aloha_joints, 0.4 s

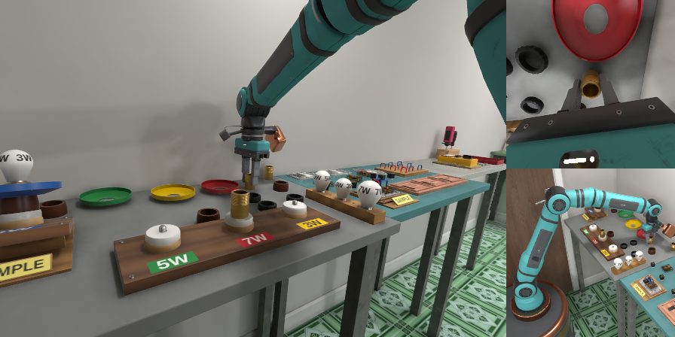R joints 9 24 87 0 69 73, 864 -130 785, -1 0 -100, 99 13 -1, 32. Camera 226 237 978, 84 -50 -21, -50 -87 5
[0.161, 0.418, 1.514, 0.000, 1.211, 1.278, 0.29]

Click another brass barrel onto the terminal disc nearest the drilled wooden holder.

[0.161, 0.414, 1.506, 0.001, 1.223, 1.278, 0.01]
